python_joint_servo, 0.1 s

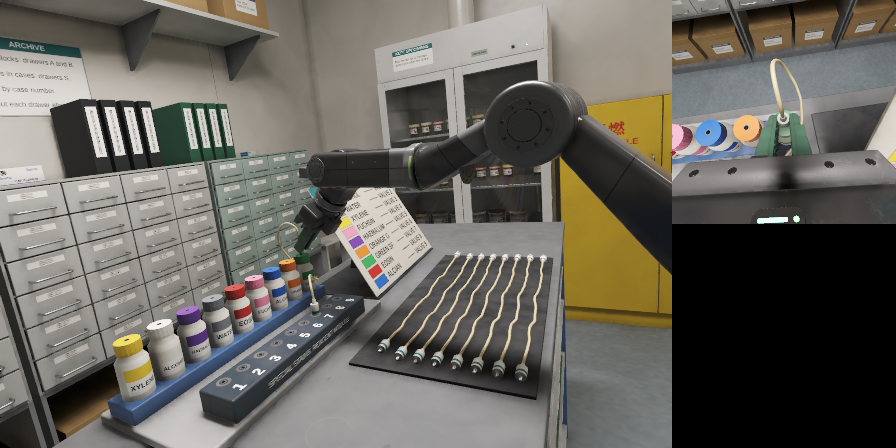R joints 9 56 32 5 50 -8, 883 -184 148, 68 -4 -73, -5 -100 1, 13. Torso joints 339. Base. Camera 331 519 356, 53 -82 -19, -85 -52 -13
arm.servo_j([0.161, 0.973, 0.555, 0.089, 0.865, -0.140])
arm.gripper.move(0.013)
torso.move(0.339)
base.move(0.000, 0.000, 0.000)

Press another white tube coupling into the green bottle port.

arm.servo_j([0.161, 0.986, 0.566, 0.092, 0.859, -0.143])
arm.gripper.move(0.000)
